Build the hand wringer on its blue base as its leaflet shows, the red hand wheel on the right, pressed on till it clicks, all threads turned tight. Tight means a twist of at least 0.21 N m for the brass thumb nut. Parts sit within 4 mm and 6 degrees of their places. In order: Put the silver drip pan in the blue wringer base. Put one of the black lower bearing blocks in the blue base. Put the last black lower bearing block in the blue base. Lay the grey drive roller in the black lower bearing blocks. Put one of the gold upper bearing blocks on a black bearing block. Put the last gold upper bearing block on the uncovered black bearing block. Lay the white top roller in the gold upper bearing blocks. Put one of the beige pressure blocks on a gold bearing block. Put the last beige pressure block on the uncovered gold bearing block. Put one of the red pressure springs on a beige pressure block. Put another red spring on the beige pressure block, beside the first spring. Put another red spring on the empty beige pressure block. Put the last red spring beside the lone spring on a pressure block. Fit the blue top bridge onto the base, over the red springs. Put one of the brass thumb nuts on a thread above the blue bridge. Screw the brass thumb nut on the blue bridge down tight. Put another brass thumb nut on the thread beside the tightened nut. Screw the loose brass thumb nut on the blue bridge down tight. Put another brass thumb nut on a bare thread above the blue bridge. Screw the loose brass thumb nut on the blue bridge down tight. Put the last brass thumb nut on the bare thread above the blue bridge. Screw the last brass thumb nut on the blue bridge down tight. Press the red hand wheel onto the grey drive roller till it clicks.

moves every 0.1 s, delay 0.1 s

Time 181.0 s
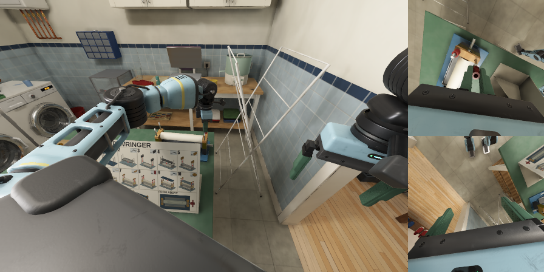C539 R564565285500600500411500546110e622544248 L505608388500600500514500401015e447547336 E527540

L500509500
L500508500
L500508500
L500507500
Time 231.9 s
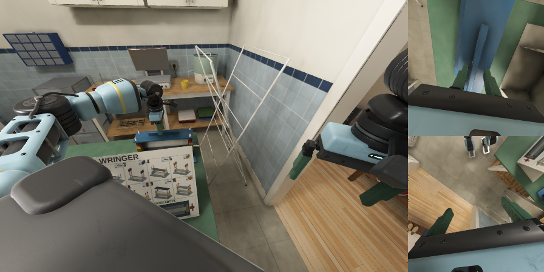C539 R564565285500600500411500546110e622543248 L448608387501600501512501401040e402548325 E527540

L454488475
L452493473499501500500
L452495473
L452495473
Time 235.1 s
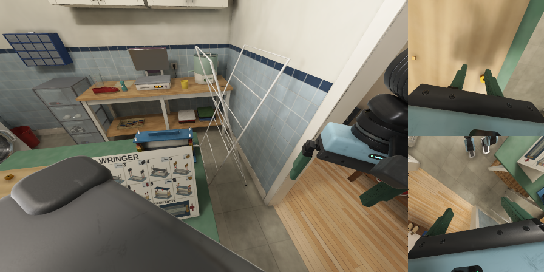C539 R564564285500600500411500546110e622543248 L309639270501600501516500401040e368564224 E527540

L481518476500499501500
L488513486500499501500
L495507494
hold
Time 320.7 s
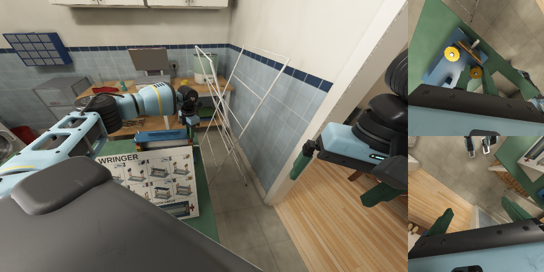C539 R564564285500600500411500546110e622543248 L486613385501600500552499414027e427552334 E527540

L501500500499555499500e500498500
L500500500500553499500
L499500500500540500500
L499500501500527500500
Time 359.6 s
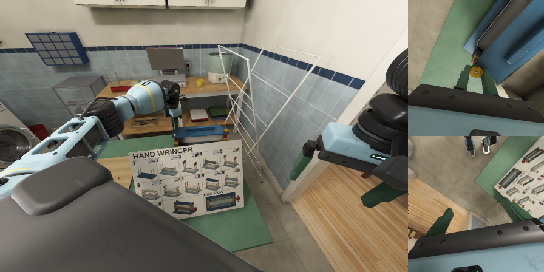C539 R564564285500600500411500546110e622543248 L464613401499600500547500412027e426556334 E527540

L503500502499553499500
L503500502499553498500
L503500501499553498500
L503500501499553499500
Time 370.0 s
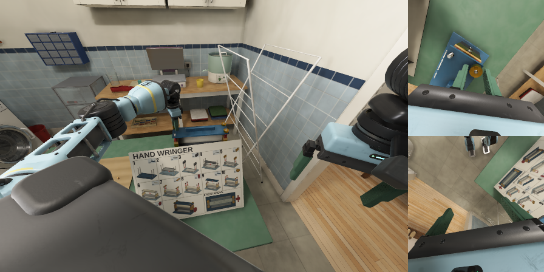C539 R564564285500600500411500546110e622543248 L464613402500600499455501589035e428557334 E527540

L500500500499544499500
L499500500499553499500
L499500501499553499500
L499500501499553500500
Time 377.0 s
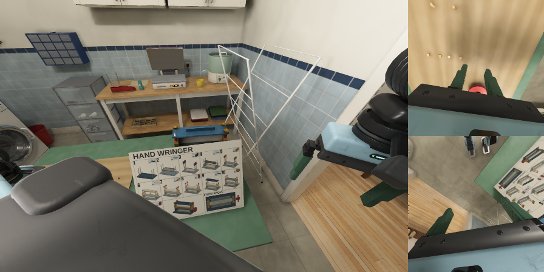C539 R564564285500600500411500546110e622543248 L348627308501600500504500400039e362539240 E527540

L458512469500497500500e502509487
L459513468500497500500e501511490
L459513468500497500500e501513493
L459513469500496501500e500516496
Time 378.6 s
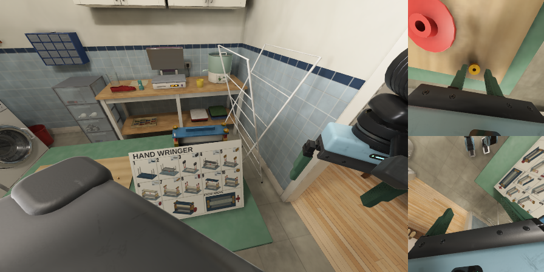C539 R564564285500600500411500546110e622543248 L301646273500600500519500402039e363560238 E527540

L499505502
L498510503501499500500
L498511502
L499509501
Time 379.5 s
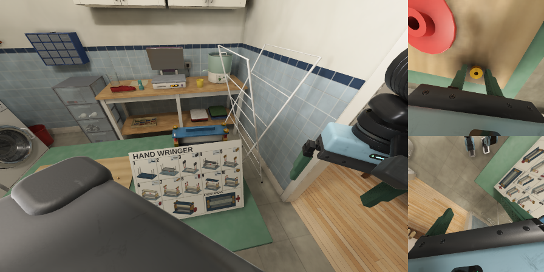C539 R564564285500600500411500546110e622543248 L300651274500600501520501402039e363564241 E527540

L500500500
hold
L500496500
L500490500
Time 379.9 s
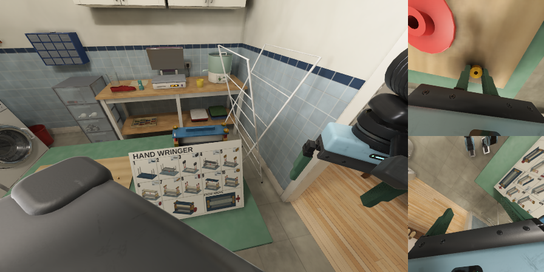C539 R564564285500600500411500546110e622543248 L300651273500600501520501402026e363564241 E527540

L500483500
L500478500
L500478500
L500484500
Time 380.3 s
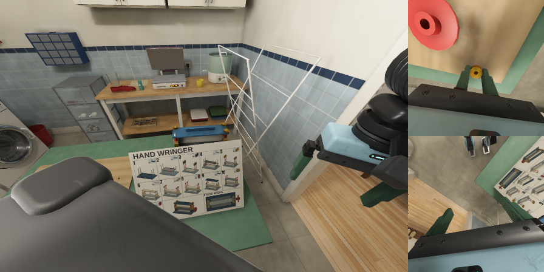C539 R564564285500600500411500546110e622543248 L300644273500600501520501402026e363559239 E527540

L500491500
L500496500
hold
hold
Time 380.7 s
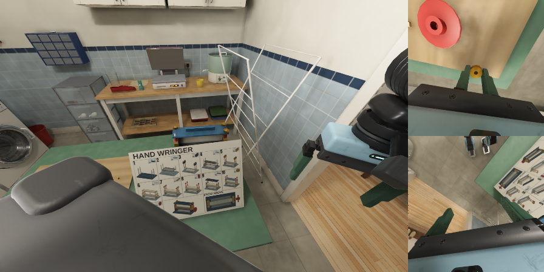C539 R564564285500600500411500546110e622543248 L300640273500600501520501402026e363556237 E527540

hold
L509498507
L519495514500499500500
L530493521e502483488
L538491526e502482489
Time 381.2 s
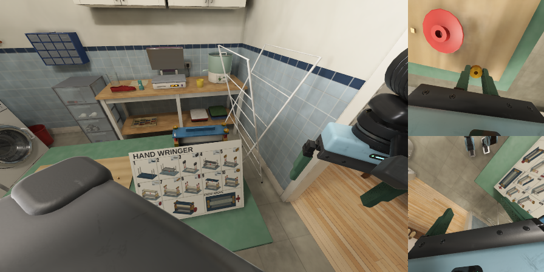C539 R564564285500600500411500546110e622543248 L304639276500600501520501402026e363553236 E527540

L543490531
L545490531
L545491532
L545491532500501500500e500487506
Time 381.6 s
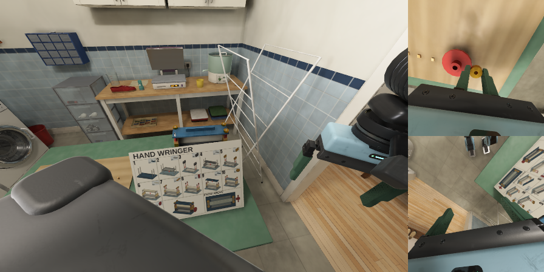C539 R564564285500600500411500546110e622543248 L322635289500600501520501402026e363544233 E527540

L545491533e499490508
L545490532e499491512
L544490532500501499500e498492515
L545491532e498494519
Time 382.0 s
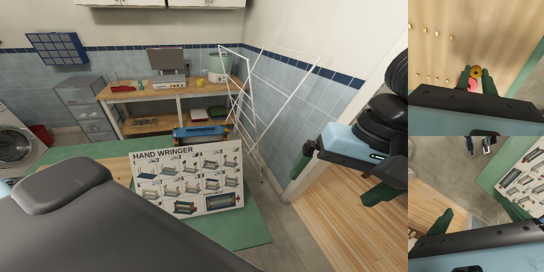C539 R564564285500600500411500546110e622543248 L341631302499600501519501402026e363539237 E527540

L545491532500501500500e497496520
L545491532e498499523
L544490532500501500500e498501525
L545491532e499503529
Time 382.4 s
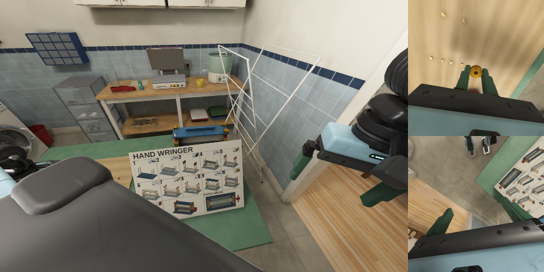C539 R564564285500600500411500546110e622543248 L361627316500600501518501402026e362537246 E527540

L545490533501501500500e499505530
L545491532e500507533
L544490532500501500500e502509536
L544491532e505510540
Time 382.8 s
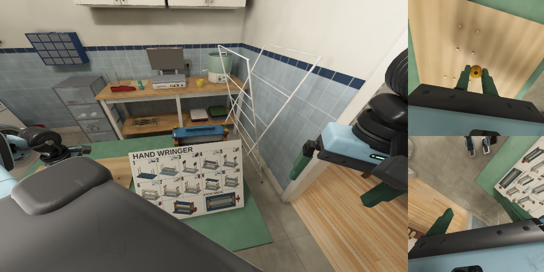C539 R564564285500600500411500545110e622543248 L381622329500600501517501401026e362539259 E527540

L545491533500501500500e507511540
L545490532e509512540
L545490532500501500500
L545490533
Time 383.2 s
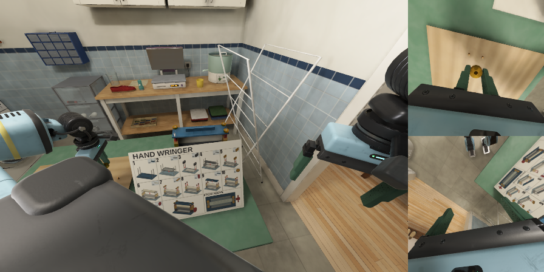C539 R564564285500600500411500546110e622543247 L400618343500600500516500401026e364544276 E527540

L544492532500501500500
L545491532501502500500
L545490532
L545490532
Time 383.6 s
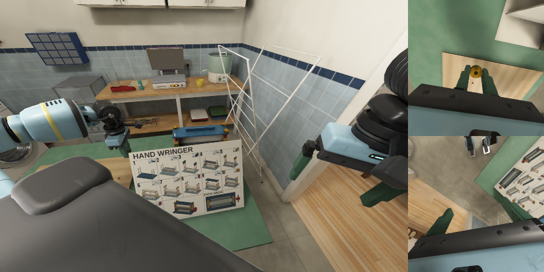C539 R564564285500600500411500546110e622543248 L420614357500600500514500401026e373549295 E527540

L545490532500501500500
L545490533
L545490533e539503537
L545490532501501500500
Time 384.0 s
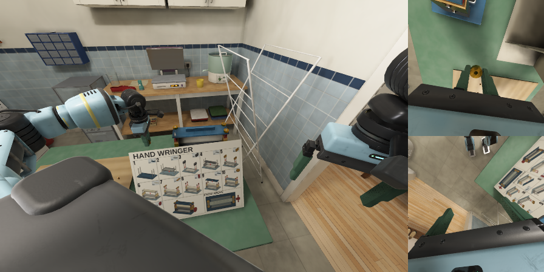C539 R564564285500600500411500546110e622544248 L441609372500600500512500401026e391553317 E527540

L542490530
L539491527501501500500
L529494520
L519496514
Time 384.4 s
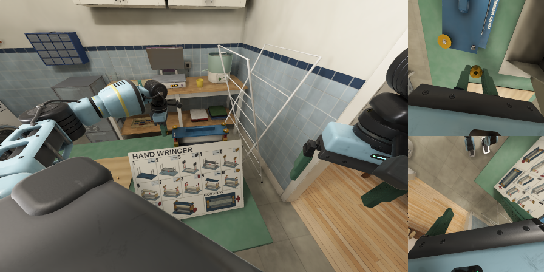C539 R564564285500600500411500546110e622543247 L457606383500600500511500401026e404553326 E527540

L509498507
hold
hold
hold
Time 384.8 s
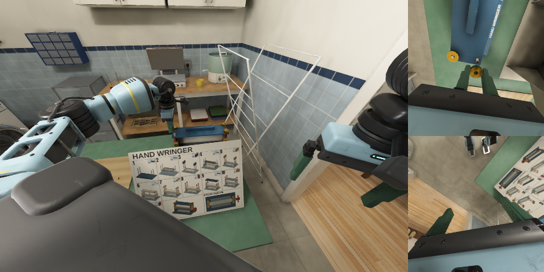C539 R564564285500600500411500546110e622543247 L462605386500600500511500401026e410553329 E527540

hold
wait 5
L504503501
L509505501
L509506500
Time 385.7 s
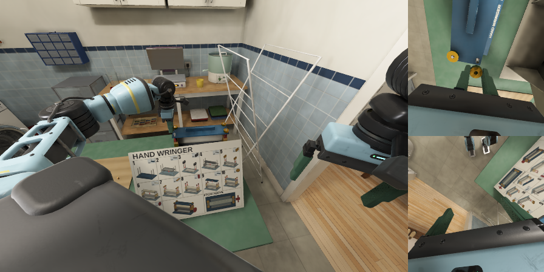C539 R564564285500600500411500546110e622543248 L463605386500600500511500401026e410554329 E527540

L505505500
L502504500
hold
hold
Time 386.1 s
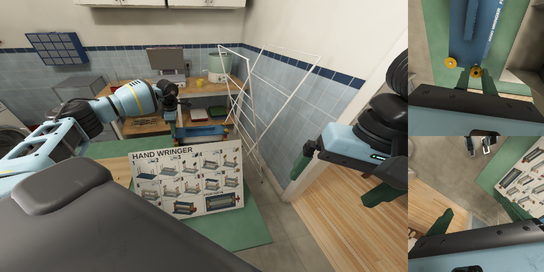C539 R564564285500600500411500546110e622543247 L465607386500600500511500401026e412554329 E527540

hold
hold
hold
L501499500
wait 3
L500503500499500500500
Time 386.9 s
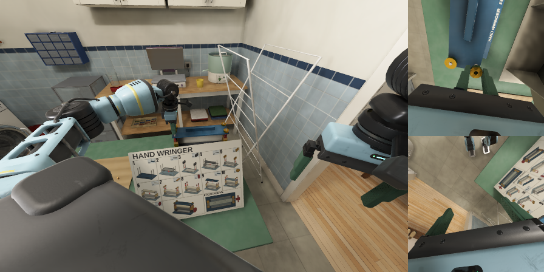C539 R564564285500600500411500546110e622543247 L466607386500600500511500401026e412554330 E527540

L500506500
L500507500
L500506500
L500506500
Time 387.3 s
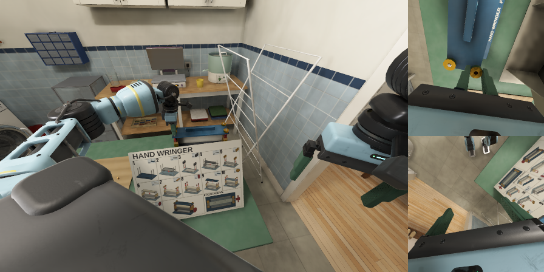C539 R564564285500600500411500546110e622543247 L466609386500600499511499401025e413555330 E527540

L500506500
L500504500
hold
hold
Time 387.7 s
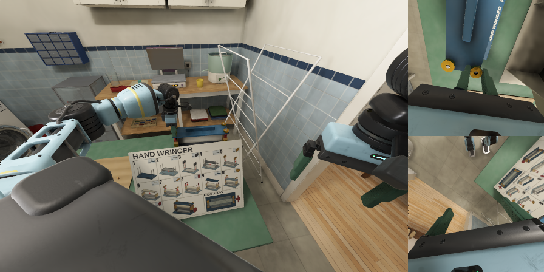C539 R564564285500600500411500546110e622543248 L466611386500600499511499401025e413556330 E527540

L500501500500520500500
L500501500499540500500
L500501501499548500500
L500501501499549500500
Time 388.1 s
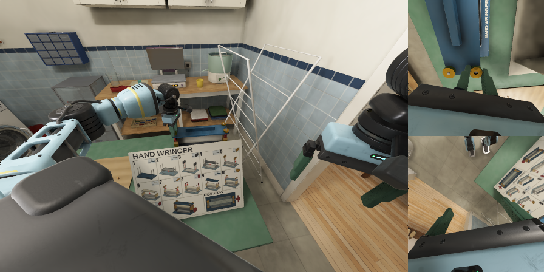C539 R564564285500600500411500546110e622543248 L465611386500600500474500403025e413556330 E527540

L500501501499549500500
L500501501498550500500
L500501501498550500500e501496500
L500501501499549500500
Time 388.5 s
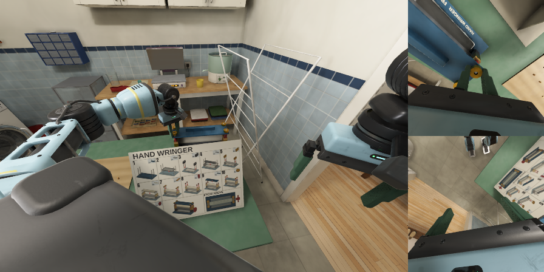C539 R564564285500600500411500546110e622543248 L465611387500600500416500445025e413556330 E527540

L500501502499549500500
L500501502499549500500
L500501502499549500500
L501501502499542500510
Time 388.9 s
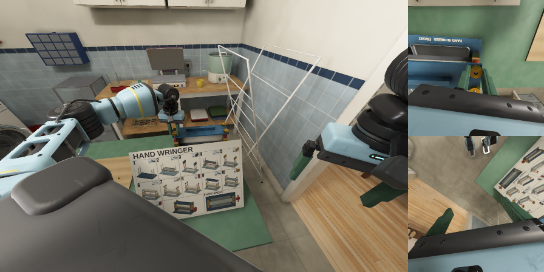C539 R564564285500600500411500546110e622544248 L465612387500600501401500514025e413555330 E527540

L501501502499508500500
L501501502500470500500
L500500500501451500500
L500499499501448501500
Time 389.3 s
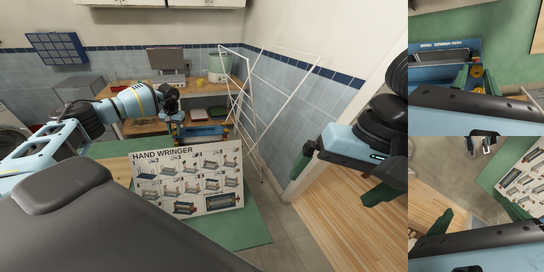C539 R564564285500600500411500546110e622543247 L466612387500600500400500509035e413555330 E527540

L500500499501448501500
L500500500501447500500e500498500
L499500500501447500500
L499499500501448500500
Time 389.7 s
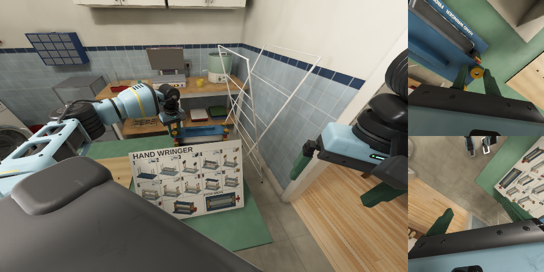C539 R564564285500600500411500546110e622543248 L466612387500600500423500436035e413556330 E527540

L500501500500448500500
L500500500501448500500
L501500500501448501500
L500500500501448501500
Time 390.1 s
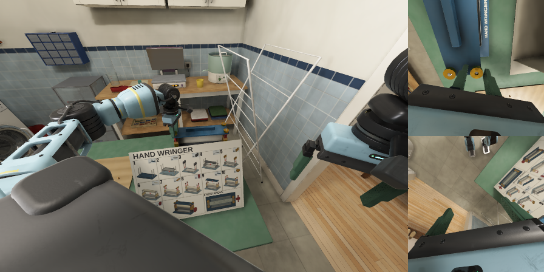C539 R564564285500600500411500546110e622544248 L466612387500600500490500401035e413556330 E527540

L500500500501448500500
L500500500501448500500e499498500
L500500500501448500500
L500500500501447501500
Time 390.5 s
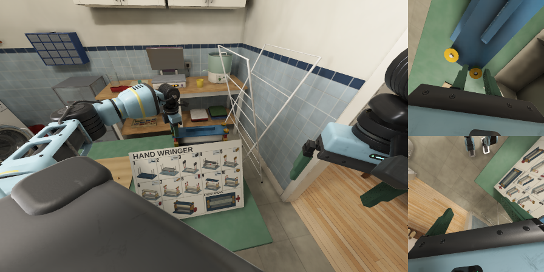C539 R564564285500600500411500546110e622543248 L466612387500600499562499422035e413556330 E527540

L500500500501447501500
L500500500501448500500
L500500500501448500500
L500500500501448500500
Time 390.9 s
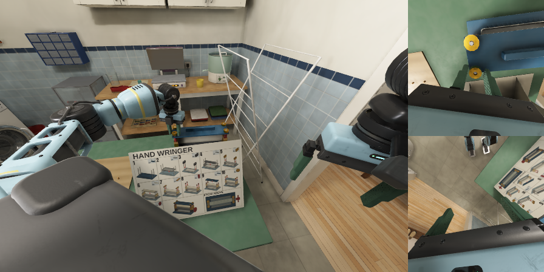C539 R564564285500600500411500546110e622543248 L466612387500600499599500488035e413557330 E527540

L500501500500448501500
L500500500500448501500
L501500500501448500500e499498500
L500500500501448500500
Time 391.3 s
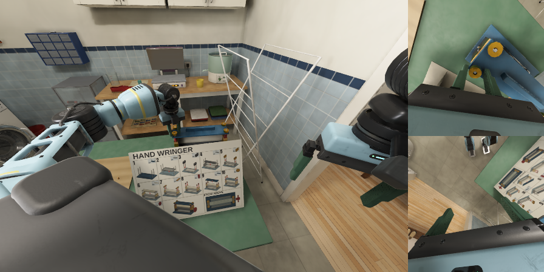C539 R564564285500600500411500546110e622543247 L466612387500600499579500561035e414558330 E527540

L500500500501448501500
L500500500501448501500
L500500500501448500500
L500500500501454500484
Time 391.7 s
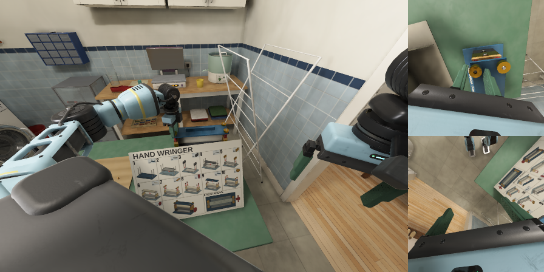C539 R564564285500600500411500546110e622543248 L466612387501600500515500599035e413558330 E527540

L500500500500490500500
L500500501499529500500
L500500501499549500500
L500500501499553499500
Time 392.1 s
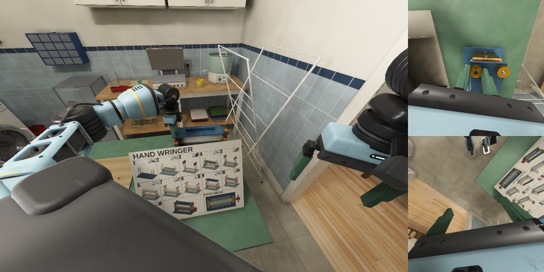C539 R564564285500600500411500546110e622543248 L466612387500600499516501599027e413558330 E527540

L500500501499554499500
L500500501499554499490
L500500502500553500500
L500500502500553500500e501495501
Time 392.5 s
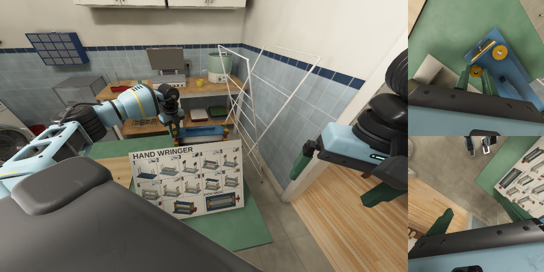C539 R564564285500600500411500546110e622543248 L466612386500600499586500551027e413558330 E527540

L501500502499553499500
L501500502499553499500
L501500502500553499500
L501500502500554499500
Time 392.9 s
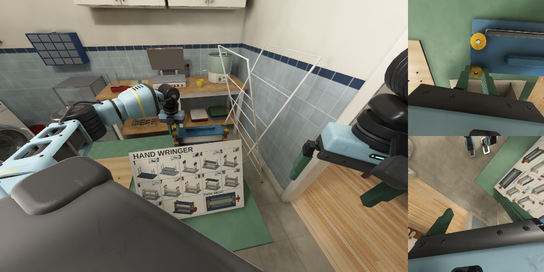C539 R564564285500600500411500546110e622543248 L466612387500600498599500486027e414557330 E527540

L501500502500554499500
L502500502499553499500
L502500502499553499500
L502500502499554499500
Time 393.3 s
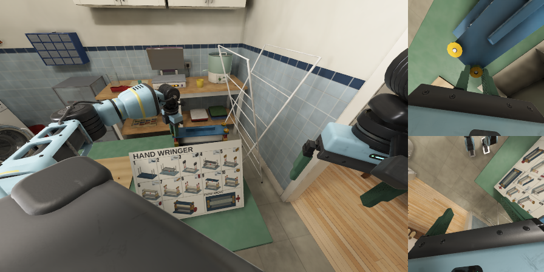C539 R564564285500600500411500546110e622544248 L465612387499600499561500421027e414557330 E527540

L502500502499554498500
L502500501499553498500
L502500501499553499500
L502500501498553499500e501496501
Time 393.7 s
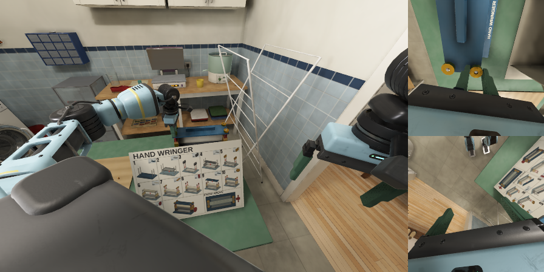C539 R564564285500600500411500546110e622543248 L465612387499600500478500402027e413557330 E527540

L502500501498554499500
L502500501499553500500
L502500500499553500500
L502500500498554500500
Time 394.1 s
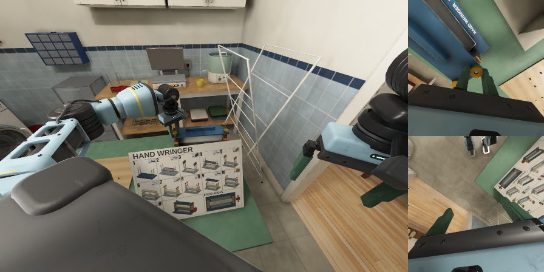C539 R564564285500600500411500546110e622543248 L465612387500600501422500438027e413556330 E527540

L502500500498554500500
L502500500499553500500
L501500500499553500500
L501500500499546500510
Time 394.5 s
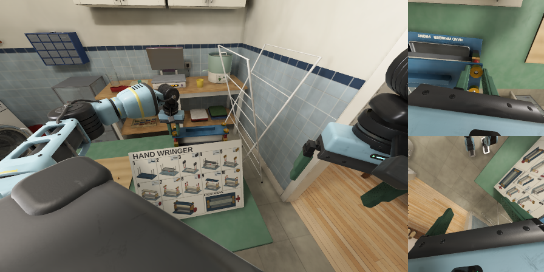C539 R564564285500600500411500546110e622543248 L465612387500600500401500511027e413556330 E527540

L501500500499510500508
L501500500500471500500
L500500500501451500500e500498500
L499500500501447500500
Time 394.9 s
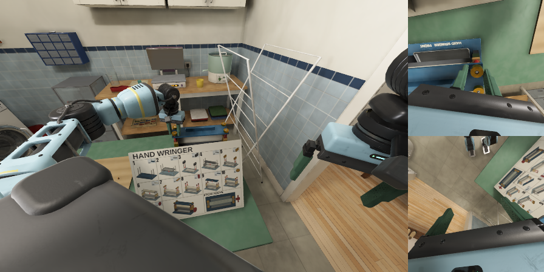C539 R564564285500600500411500546110e622543248 L466612387500600500400500509035e413556330 E527540

L499500500501448500500
L500501500501448501500
L501500500501448501500
L500500500501448500500
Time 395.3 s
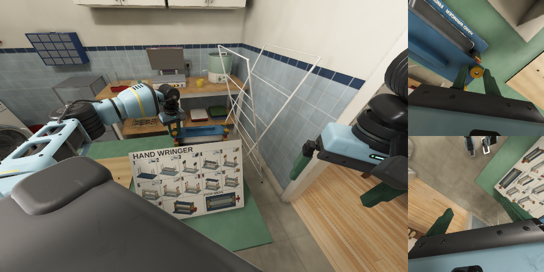C539 R564564285500600500411500546110e622543248 L466612387500600500429500429035e413556330 E527540

L499500500501447500500
L499500500501447500500
L500500500501448500500e501498501
L500500500501452500500
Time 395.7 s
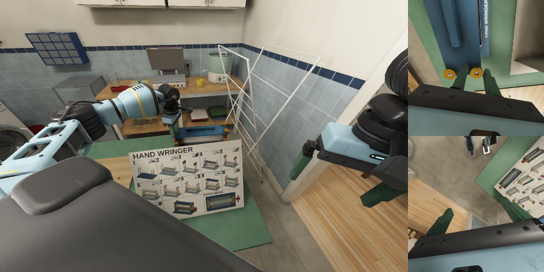C539 R564564285500600500411500546110e622543248 L466612387500600500490500401035e413557330 E527540

L500499500500469500500
hold
L501500500500498500500
hold
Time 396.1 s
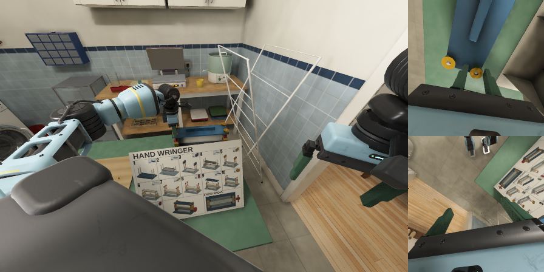C539 R564564285500600500411500546110e622544248 L466612387500600499527499404035e414556330 E527540

hold
L500500500500479501500
L500500500501457501500
L500500500501448500500
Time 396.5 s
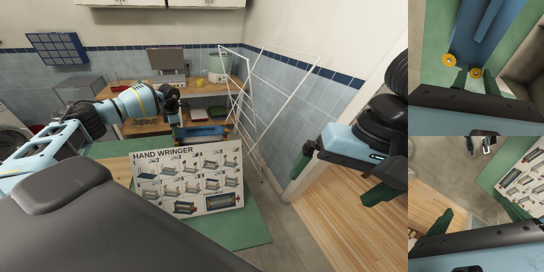C539 R564564285500600500411500546110e622543248 L466612387500600499546499411035e414556330 E527540

L499500500501448500500
L499500500501448501500
L500500500501448501500
L501500500501448500500
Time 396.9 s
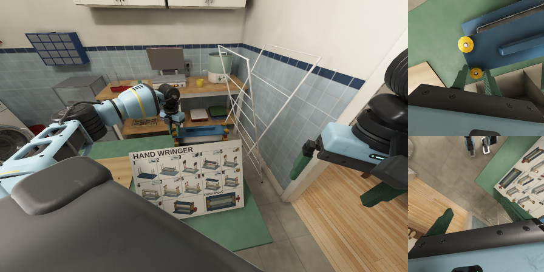C539 R564564285500600500411500546110e622543248 L466612387500600499595500469035e414557330 E527540

L501501500501448500500e499498500
L500500500501448501500
L500499500501447501500
L500500500501448500500
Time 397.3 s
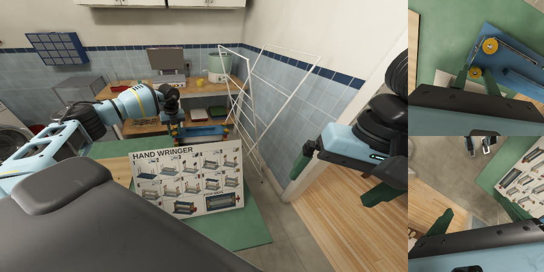C539 R564564285500600500411500546110e622543248 L466612387500600499590500544035e413557330 E527540

L500501500501448500500
L500500500500448500500
L500499500501447500500
L500500500501447501500
